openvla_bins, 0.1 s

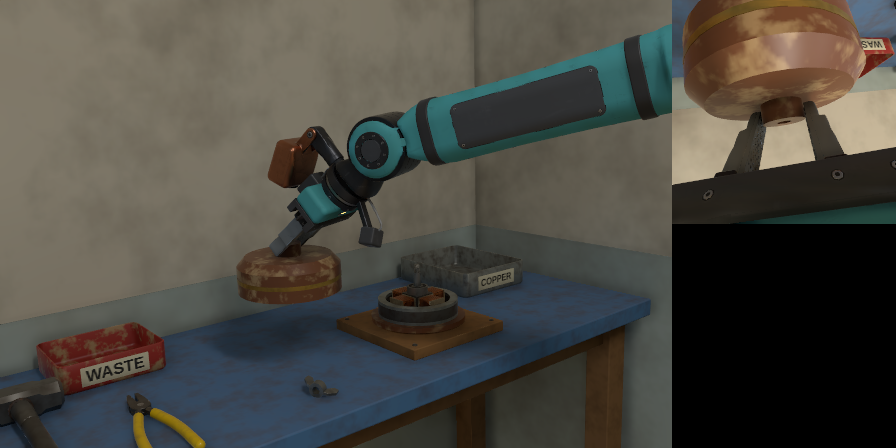R -70 28 1041, -61 58 53, -54 18 -82, 40. Base. Camera 405, -4 -98 -19

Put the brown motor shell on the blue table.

112 132 119 129 122 127 1 128 128 128
